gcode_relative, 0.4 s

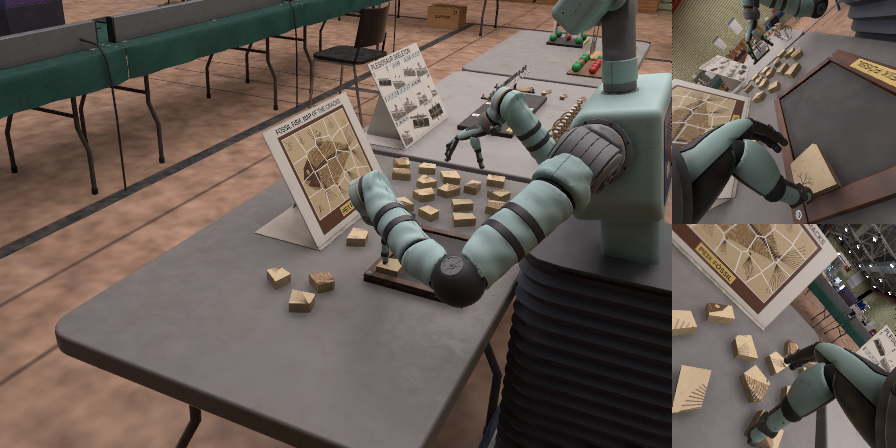R 451 -300 106, 0 0 -100, 100 -9 0, 81, tips 13 -10 103, 18 89 104, 3 90 105. L 455 200 59, -8 -2 -100, -26 97 0, 60, tips 13 -3 105, 18 -75 105, 3 -75 105. Base. Camera -55 1443 771, 41 -80 -44, -88 -47 2

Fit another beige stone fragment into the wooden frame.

T2 G91 G1 X34.8 Y-32.3 Z15.4 A1.0 B-1.9 C22.5 S54.6
T2 M100 (thumb) 0.1 0.7 0.0
T2 M100 (index) 0.0 0.3 -1.0
T2 M100 (middle) 1.0 0.8 0.0
